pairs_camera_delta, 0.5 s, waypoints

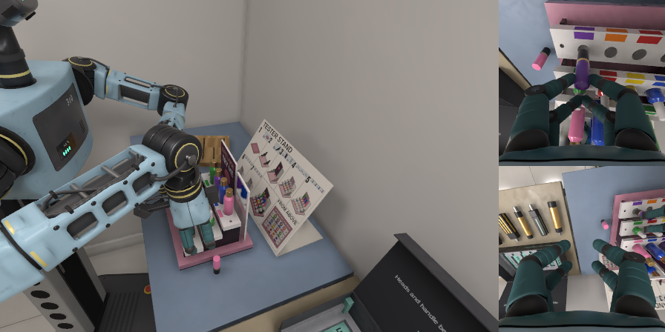R -100 144 550, 7 76 64, -28 -60 75, 30, tips 18 -23 131, 19 23 131, -19 23 131, -19 -23 131. L -164 150 815, 38 69 62, -39 -49 78, 14, tips 18 16 130, 19 -15 131, -19 -5 130, -19 5 130. Base. Camera 767, 7 -79 -61

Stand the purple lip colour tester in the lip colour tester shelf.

R: position x=+0 y=+0 z=+0 rotation rx=-0.2 ry=+0.4 rz=+0.3 grip=-1 thumb thumb_x=+0 thumb_y=+0 thumb_z=+0 index index_x=+0 index_y=+0 index_z=+0 middle middle_x=+0 middle_y=+0 middle_z=+0 ring ring_x=+0 ring_y=+0 ring_z=+0 | L: position x=-1 y=+8 z=+6 rotation rx=-1.9 ry=+0.0 rz=-0.9 grip=-14 thumb thumb_x=+0 thumb_y=-16 thumb_z=-6 index index_x=+0 index_y=+27 index_z=-14 middle middle_x=+0 middle_y=+21 middle_z=-13 ring ring_x=+0 ring_y=-21 ring_z=-13 | base forward=+0 left=+0 turn_left=+0.0
